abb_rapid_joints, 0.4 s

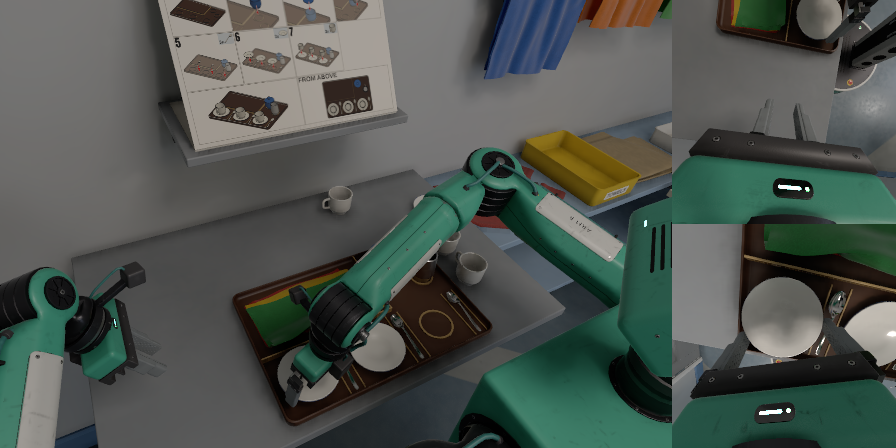R joints 104 -16 -97 96 -88 78 -90, 371 246 44, 15 7 -99, 38 -93 -1, 109. L joints 71 90 -55 103 122 -96 -71, 444 487 156, 1 -49 -87, -100 0 -1, 30. Torso joints 476. Base. Camera 0 461 774, 65 -39 -65, -46 -88 8
T_ROB_R: MoveAbsJ [103.5,-16.1,-97.1,95.6,-88.0,77.5,-90.3], vmax, fine, tool0;
T_ROB_R: g_MoveTo 109.3;
T_ROB_L: MoveAbsJ [71.1,90.3,-55.4,103.5,122.0,-96.2,-70.9], vmax, fine, tool0;
T_ROB_L: g_MoveTo 29.8;
Set_torso [476.1];
Set_base [0.0,0.0,0.0];

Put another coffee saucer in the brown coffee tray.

T_ROB_R: MoveAbsJ [102.7,-16.4,-98.2,95.5,-88.9,76.7,-90.0], vmax, fine, tool0;
T_ROB_R: g_MoveTo 105.0;
Set_base [0.0,-0.1,0.0];
